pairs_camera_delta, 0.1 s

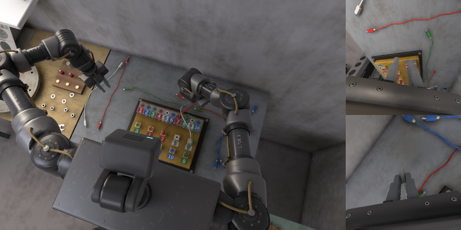R 166 -92 1266, 43 3 90, 51 81 -27, 13. L -310 -127 1147, 26 49 83, 69 -70 19, 21. Base. Camera 1238, -4 -30 -95

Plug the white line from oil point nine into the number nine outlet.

R: position x=+1 y=-1 z=-1 rotation rx=-5.2 ry=-7.9 rz=+3.2 grip=-13 | L: position x=+0 y=+0 z=+0 | base forward=+0 left=+0 turn_left=+0.0
